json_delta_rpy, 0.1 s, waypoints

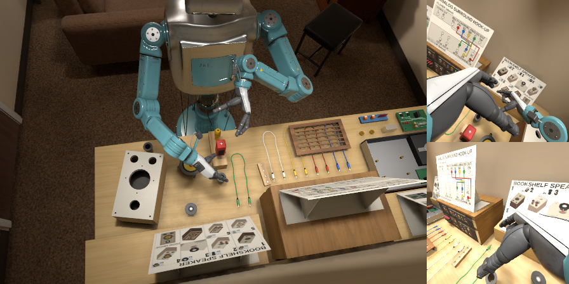R 583 -42 1109, -18 65 -73, 97 26 0, 72, tips 15 -12 123, 16 105 124, 6 44 74. L 464 -7 1281, 47 -78 -42, -77 -59 24, 96, tips 15 12 123, 21 -106 124, 4 -106 125. Base. Camera 922 -167 2238, -37 9 -92, 15 99 4

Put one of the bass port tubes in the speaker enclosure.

{"right": {"position": {"x": 0.0, "y": 0.0, "z": -4.0}, "rotation": {"roll": -0.1, "pitch": -0.6, "yaw": 0.3}, "grip": 0.74, "thumb": {"thumb_x": -0.1, "thumb_y": 2.6, "thumb_z": 0.5}, "index": {"index_x": 0.0, "index_y": -4.9, "index_z": 0.7}, "middle": {"middle_x": 0.0, "middle_y": 0.0, "middle_z": -0.1}}, "left": {"position": {"x": 0.1, "y": -0.3, "z": -0.1}}, "base": {"forward": 0.0, "left": 0.2, "turn_left": 0.0}}
